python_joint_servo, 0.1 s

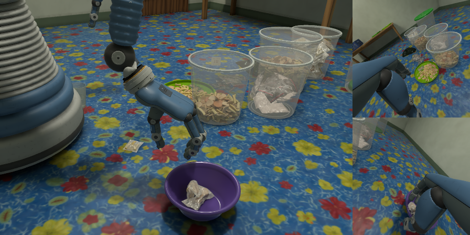R joints 61 24 1 76 8 48 19, 407 -608 154, 1 -2 -100, 70 -71 2, 66, tips 26 29 197, 37 121 200, 7 121 199, -22 122 194. L joints 86 3 37 108 27 67 -39, 503 17 405, 0 0 -100, -100 0 0, 154, tips 26 17 196, 37 -167 198, 7 -168 200, -22 -169 194. Torso joints 68. Camera -35 -1237 679, 50 71 -49, 82 -57 1
right.servo_j([1.073, 0.422, 0.020, 1.332, 0.146, 0.838, 0.333])
right.gripper.move(0.066)
right.move_thumb(0.026, 0.029, 0.197)
right.move_index(0.037, 0.121, 0.200)
right.move_middle(0.007, 0.121, 0.199)
right.move_ring(-0.022, 0.122, 0.194)
left.servo_j([1.498, 0.050, 0.643, 1.889, 0.476, 1.176, -0.685])
left.gripper.move(0.154)
left.move_thumb(0.026, 0.017, 0.196)
left.move_index(0.037, -0.167, 0.198)
left.move_middle(0.007, -0.168, 0.200)
left.move_ring(-0.022, -0.169, 0.194)
torso.move(0.068)

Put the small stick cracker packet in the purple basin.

right.servo_j([1.081, 0.334, 0.060, 1.403, 0.262, 0.895, 0.292])
right.gripper.move(0.067)
right.move_thumb(0.026, 0.029, 0.198)
right.move_index(0.037, 0.121, 0.199)
right.move_middle(0.006, 0.122, 0.199)
left.servo_j([1.499, 0.050, 0.644, 1.890, 0.475, 1.178, -0.685])
